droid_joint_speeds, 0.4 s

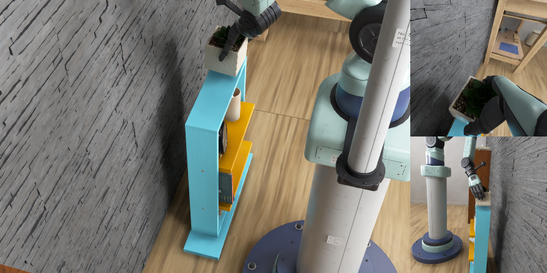R joints -72 61 -20 117 4 -31 72, 328 389 615, -10 44 -89, 99 2 -10, 96, tips 16 -6 124, 20 106 121, 3 105 125, -13 105 121, -29 103 102. Camera -894 64 1608, 65 21 -73, 29 -96 -2

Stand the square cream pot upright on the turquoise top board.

[0.02, 0.04, 0.02, -0.04, -0.03, 0.01, 0.00, 0.15, 0.000, 0.000, 0.000, 0.000, 0.000, 0.000, 0.000, 0.000, 0.000, 0.000, 0.000, 0.000, 0.000, 0.000, 0.000]
